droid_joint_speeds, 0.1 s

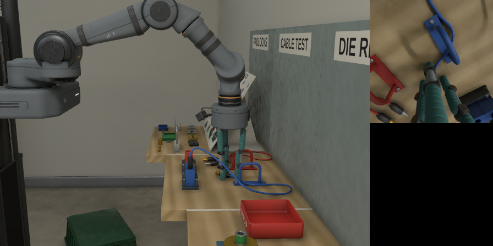R joints 42 -43 63 74 -12 49 -25, 633 -96 874, 0 1 -100, 22 -98 0, 34. Torso joints 840. Camera 514 -1176 1252, 0 98 -21, 100 0 0

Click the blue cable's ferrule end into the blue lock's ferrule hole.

[0.00, 0.00, -0.01, 0.01, -0.01, 0.00, 0.05, 1.00, 0.000]
